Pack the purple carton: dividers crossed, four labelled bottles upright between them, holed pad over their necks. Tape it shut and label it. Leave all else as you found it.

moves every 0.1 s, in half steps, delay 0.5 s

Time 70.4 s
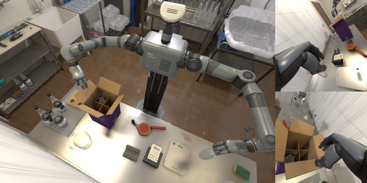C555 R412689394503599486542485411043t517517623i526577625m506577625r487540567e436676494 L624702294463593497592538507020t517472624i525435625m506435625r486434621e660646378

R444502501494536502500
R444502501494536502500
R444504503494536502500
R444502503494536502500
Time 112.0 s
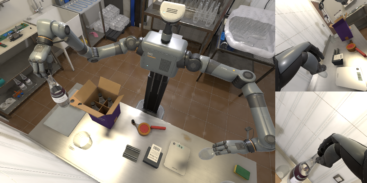C555 R396629362495593463489463408021t516525623i525564624m506562625r486543557e427667443 L624702294463593497592537507020t517472624i525435625m506435625r486434621e660646378

R597504518500462498500
R583528517500468498500
R563550514500474498500
R538552508500484498500
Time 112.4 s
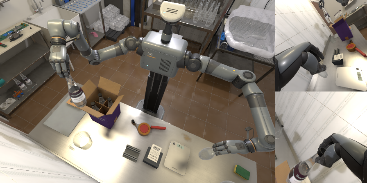C555 R419629363505593463515463409021t518525623i525564624m506562625r486543557e428672441 L624702294463593497592537507020t517472624i525435625m506435625r486434621e660646378

R514538503
R502518502
hold
hold
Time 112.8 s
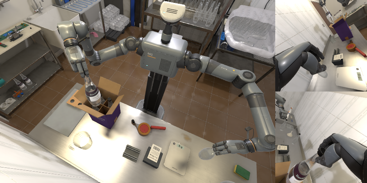C555 R440632366514593466539463416021t518525623i525564624m506562625r486543557e429675442 L624702294463593497592537507020t517472624i525435625m506435625r486434621e660646378

hold
hold
R502494502500500498500t503536485m500483492
R500504502
